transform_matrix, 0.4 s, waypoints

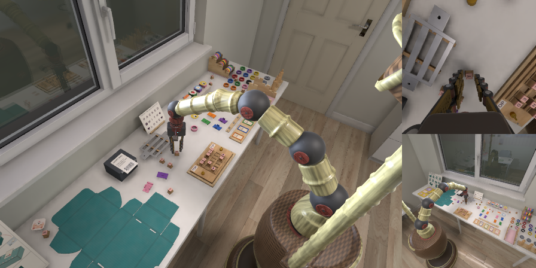R 733 175 56, -1 -1 -100, -59 -81 1, 27. Base. Camera 21 688 1085, 50 -48 -72, -64 -77 7
matrix: 0.807 -0.591 -0.008 0.733 -0.591 -0.807 -0.006 0.175 -0.003 0.010 -1.000 0.056; gripper: 0.027
base: 0.000 0.000 0.000

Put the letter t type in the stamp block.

matrix: 0.799 -0.601 -0.009 0.733 -0.601 -0.799 0.001 0.175 -0.008 0.005 -1.000 0.038; gripper: 0.012
